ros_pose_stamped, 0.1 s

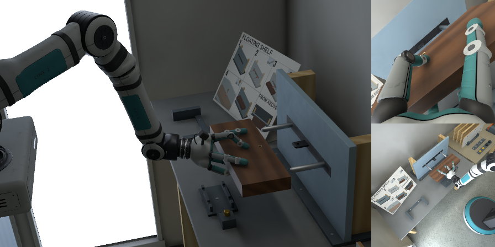R 708 223 169, 95 -26 -17, -17 1 -99, 37, tips 0 -26 146, 96 -31 142, 15 23 146, -14 22 146, -89 -30 145. Base. Camera 364 -1113 1002, 12 88 -46, 98 -18 -9
pose: {position: {x: 0.7076, y: 0.2229, z: 0.1690}, orientation: {x: -0.476, y: 0.598, z: -0.519, w: 0.383}}
gripper: {position: 0.0370}
thumb: {thumb_x: 0.0000, thumb_y: -0.0256, thumb_z: 0.1460}
index: {index_x: 0.0963, index_y: -0.0312, index_z: 0.1422}
middle: {middle_x: 0.0153, middle_y: 0.0226, middle_z: 0.1464}
ring: {ring_x: -0.0145, ring_y: 0.0222, ring_z: 0.1462}
little: {little_x: -0.0892, little_y: -0.0296, little_z: 0.1450}
base: {forward: 0.0000, left: 0.0000, turn_left: 0.000}

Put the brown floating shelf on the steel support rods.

pose: {position: {x: 0.7118, y: 0.2224, z: 0.1708}, orientation: {x: -0.472, y: 0.599, z: -0.518, w: 0.388}}
gripper: {position: 0.0219}
thumb: {thumb_x: 0.0000, thumb_y: -0.0003, thumb_z: 0.1309}
index: {index_x: 0.0960, index_y: -0.0310, index_z: 0.1424}
middle: {middle_x: 0.0183, middle_y: -0.0024, middle_z: 0.1364}
ring: {ring_x: -0.0185, ring_y: -0.0038, ring_z: 0.1352}
little: {little_x: -0.0898, little_y: -0.0295, little_z: 0.1450}
base: {forward: -0.0001, left: 0.0001, turn_left: 0.000}
